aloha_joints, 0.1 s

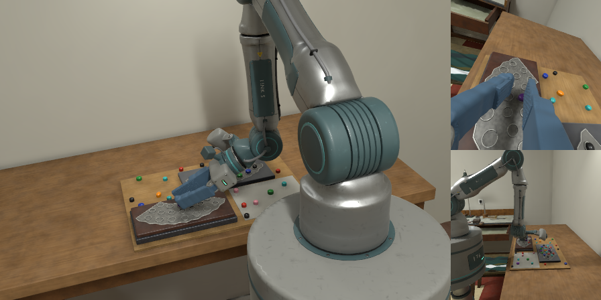R joints -19 54 131 106 61 -8, 352 330 68, -8 86 -50, 99 12 5, 21. Torso joints 291. Base. Camera -724 154 755, 88 5 -47, 1 -100 -8
[-0.331, 0.937, 2.282, 1.854, 1.071, -0.147, 0.23, 0.291, 0.000, 0.000, 0.000]

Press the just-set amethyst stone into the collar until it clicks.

[-0.330, 0.961, 2.273, 1.859, 1.076, -0.162, 0.23, 0.291, 0.000, 0.000, 0.000]
